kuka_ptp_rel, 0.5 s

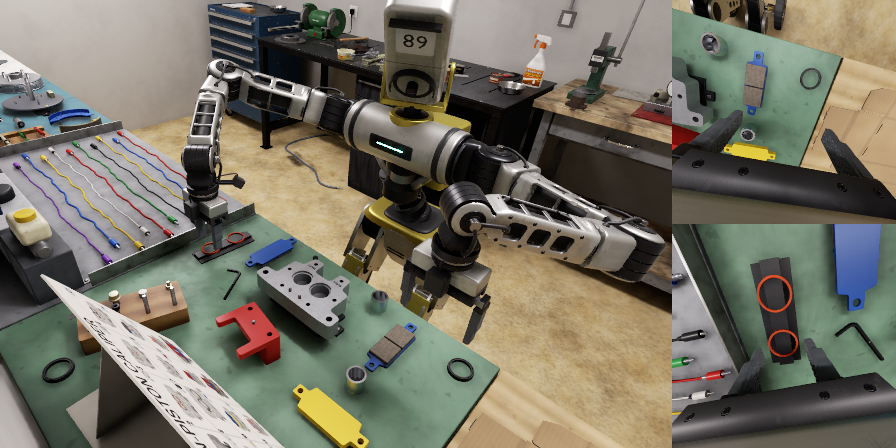R joints 113 50 -125 102 -78 71 -134, 448 -256 46, 0 0 -100, 1 100 0, 56. L joints 94 70 -77 114 98 -105 45, 380 310 154, 0 0 -100, 0 100 0, 110. Torso joints 360. Base. Camera 884 500 664, -64 -53 -56, -67 74 6

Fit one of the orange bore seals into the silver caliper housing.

R: PTP_REL {A1 -1.07, A2 0.08, A3 -0.35, A4 -0.15, A5 -0.82, A6 -1.01, A7 -0.02}
L: PTP_REL {A1 0.00, A2 -0.06, A3 -0.01, A4 -0.06, A5 -0.01, A6 -0.01, A7 0.00}
